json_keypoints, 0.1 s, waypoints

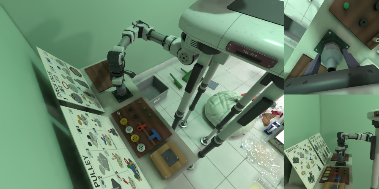R 446 358 63, -1 0 -100, -63 78 1, 65. Base. Camera -26 678 744, 41 -44 -80, -74 -68 -1
{"arm": {"points": [447.5, 357.7, 183.1, 472.9, 325.0, 62.8, 419.7, 391.0, 63.4]}, "base": [0.0, 0.0, 0.000]}

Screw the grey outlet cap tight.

{"arm": {"points": [446.6, 358.6, 183.0, 484.1, 340.5, 62.7, 407.2, 376.2, 63.3]}, "base": [-0.7, 0.1, 0.000]}
